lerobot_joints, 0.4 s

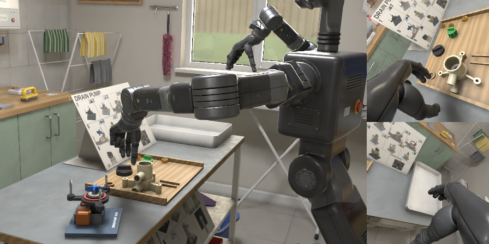R joints 97 51 -59 125 -102 106 -113, 392 -190 370, 0 0 -100, 100 0 0, 96, tips 15 -12 123, 21 106 124, 4 106 125, -13 107 122, -28 104 102. L joints 51 92 -61 109 96 -44 -13, 398 422 142, 0 0 -100, -89 45 0, 55, tips 15 -13 125, 23 -84 126, 6 -83 125, -10 -40 65, -21 -39 59. Torso joints 368. Base. Camera -451 1282 539, 59 -77 -23, -79 -61 4
{"right_j1.pos": 96.5, "right_j2.pos": 51.0, "right_j3.pos": -58.8, "right_j4.pos": 124.7, "right_j5.pos": -102.2, "right_j6.pos": 105.7, "right_j7.pos": -113.1, "right_grip.pos": 100, "right_thumb_x.pos": 14.9, "right_thumb_y.pos": -12.0, "right_thumb_z.pos": 123.1, "right_index_x.pos": 21.1, "right_index_y.pos": 105.6, "right_index_z.pos": 124.2, "right_middle_x.pos": 3.9, "right_middle_y.pos": 106.3, "right_middle_z.pos": 125.3, "right_ring_x.pos": -12.5, "right_ring_y.pos": 106.7, "right_ring_z.pos": 121.6, "right_little_x.pos": -28.1, "right_little_y.pos": 104.4, "right_little_z.pos": 102.2, "left_j1.pos": 51.1, "left_j2.pos": 91.9, "left_j3.pos": -61.2, "left_j4.pos": 108.9, "left_j5.pos": 95.5, "left_j6.pos": -43.7, "left_j7.pos": -13.1, "left_grip.pos": 58, "left_thumb_x.pos": 15.1, "left_thumb_y.pos": -13.2, "left_thumb_z.pos": 124.5, "left_index_x.pos": 23.2, "left_index_y.pos": -84.4, "left_index_z.pos": 125.5, "left_middle_x.pos": 6.3, "left_middle_y.pos": -82.9, "left_middle_z.pos": 125.2, "left_ring_x.pos": -9.7, "left_ring_y.pos": -40.5, "left_ring_z.pos": 65.4, "left_little_x.pos": -21.1, "left_little_y.pos": -39.2, "left_little_z.pos": 58.7, "t1.pos": 367.5, "forward.pos": 0.0, "left.pos": 0.0, "turn_left.pos": 0.0}

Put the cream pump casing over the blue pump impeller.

{"right_j1.pos": 96.5, "right_j2.pos": 51.0, "right_j3.pos": -58.8, "right_j4.pos": 124.7, "right_j5.pos": -102.1, "right_j6.pos": 105.7, "right_j7.pos": -113.1, "right_grip.pos": 100, "right_thumb_x.pos": 14.9, "right_thumb_y.pos": -12.0, "right_thumb_z.pos": 123.1, "right_index_x.pos": 21.1, "right_index_y.pos": 105.6, "right_index_z.pos": 124.3, "right_middle_x.pos": 3.9, "right_middle_y.pos": 106.3, "right_middle_z.pos": 125.3, "right_ring_x.pos": -12.6, "right_ring_y.pos": 106.7, "right_ring_z.pos": 121.6, "right_little_x.pos": -28.1, "right_little_y.pos": 104.3, "right_little_z.pos": 102.2, "left_j1.pos": 52.6, "left_j2.pos": 82.5, "left_j3.pos": -59.0, "left_j4.pos": 111.1, "left_j5.pos": 89.7, "left_j6.pos": -49.5, "left_j7.pos": -10.8, "left_grip.pos": 64, "left_thumb_x.pos": 14.8, "left_thumb_y.pos": -8.7, "left_thumb_z.pos": 124.7, "left_index_x.pos": 23.7, "left_index_y.pos": -85.6, "left_index_z.pos": 125.5, "left_middle_x.pos": 6.3, "left_middle_y.pos": -84.9, "left_middle_z.pos": 125.5, "left_ring_x.pos": -9.7, "left_ring_y.pos": -40.6, "left_ring_z.pos": 66.6, "left_little_x.pos": -21.0, "left_little_y.pos": -39.2, "left_little_z.pos": 59.7, "t1.pos": 367.5, "forward.pos": 0.0, "left.pos": -0.1, "turn_left.pos": 0.0}
